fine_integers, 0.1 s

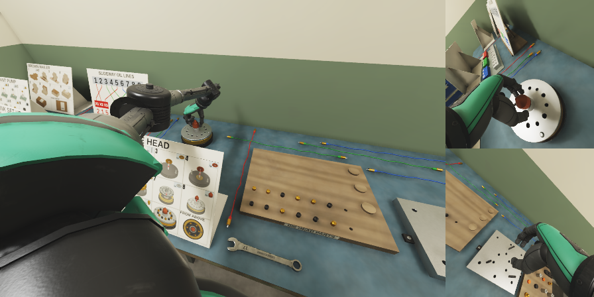R 601 -301 307, 1 0 -100, 87 50 1, 31, tips 15 23 124, 24 70 125, 6 70 125, -10 40 66, -21 39 60. L 490 653 101, 0 1 -100, 36 -93 -1, 38, tips 15 -20 124, 24 -73 126, 6 -73 125, -10 -41 66, -21 -39 59. Base. Head 43 40. Camera 71 58 558, 54 52 -66, 69 -73 -2
60108,-30113,30722,15718,27086,82,3135,1457,2334,12441,2365,6951,12506,588,6988,12492,-995,4042,6572,-2139,3861,5980,48974,65251,10112,-30764,-5721,-101,3771,1453,-2043,12429,2392,-7322,12552,643,-7306,12539,-980,-4057,6585,-2116,-3895,5948,0,0,0,7576,7054

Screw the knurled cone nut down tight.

60154,-30117,30701,15720,27091,84,3141,1452,2337,12371,2367,6947,12508,588,6983,12496,-1001,4045,6569,-2114,3859,5990,49009,65210,10059,-30774,-5698,-69,3691,1440,-2054,12429,2399,-7229,12549,643,-7287,12534,-988,-4046,6499,-2091,-3888,5952,8,10,-2,7567,7054
